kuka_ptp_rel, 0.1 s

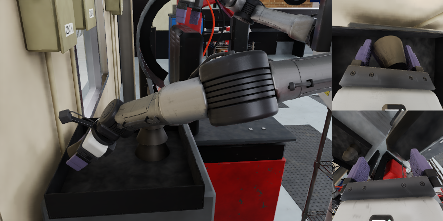R joints 103 48 -74 95 -83 106 71, 542 -273 389, 15 6 -99, -36 -93 -11, 94. L joints 91 44 -117 80 -132 32 83, 713 322 86, 72 -4 -69, 15 -97 21, 67. Torso joints 575. Base. Camera 336 876 467, 23 -90 -38, -97 -25 0

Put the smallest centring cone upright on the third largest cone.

L: PTP_REL {A1 2.10, A2 0.61, A3 0.68, A4 1.55, A5 5.16, A6 3.15, A7 -1.23}
L: GRIP(53.1)
